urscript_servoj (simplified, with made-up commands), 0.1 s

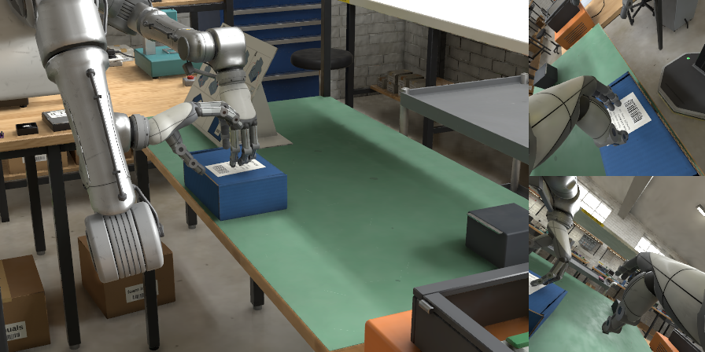R joints 5 31 -83 127 -77 -86 84, 366 -68 982, 75 1 -67, 67 0 75, 95, tips 10 -4 134, 25 107 136, 7 107 135, -11 107 131. L joints 46 52 -70 125 62 -64 -7, 466 129 893, -1 26 -97, -5 97 26, 52, tips 13 -18 134, 26 -86 136, 6 -86 136, -12 -85 132. Torso joints 823. Base. Camera -109 -1514 1477, 35 87 -35, 93 -37 -2
right: servoj([0.0821, 0.5408, -1.4436, 2.2088, -1.3360, -1.5048, 1.4611])
right: rq_move(21)
right: set_thumb([0.010, -0.004, 0.134])
right: set_index([0.025, 0.107, 0.136])
right: set_middle([0.007, 0.107, 0.135])
right: set_ring([-0.011, 0.107, 0.131])
left: servoj([0.8030, 0.9090, -1.2266, 2.1842, 1.0819, -1.1148, -0.1302])
left: rq_move(128)
left: set_thumb([0.013, -0.018, 0.134])
left: set_index([0.026, -0.086, 0.136])
left: set_middle([0.006, -0.086, 0.136])
left: set_ring([-0.012, -0.085, 0.132])
set_torso([0.823])
set_base([0.000, 0.000, 0.0000])

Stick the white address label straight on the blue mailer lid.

right: servoj([0.0818, 0.5408, -1.4440, 2.2080, -1.3368, -1.5046, 1.4619])
right: rq_move(14)
right: set_thumb([0.009, -0.006, 0.134])
right: set_index([0.024, 0.108, 0.136])
right: set_middle([0.007, 0.109, 0.135])
right: set_ring([-0.011, 0.109, 0.131])
left: servoj([0.8582, 0.8750, -1.2122, 2.0529, 1.1745, -1.1003, -0.2249])
left: rq_move(131)
left: set_index([0.025, -0.084, 0.135])
left: set_middle([0.006, -0.085, 0.136])
left: set_ring([-0.012, -0.085, 0.131])
set_base([0.000, 0.000, 0.0002])
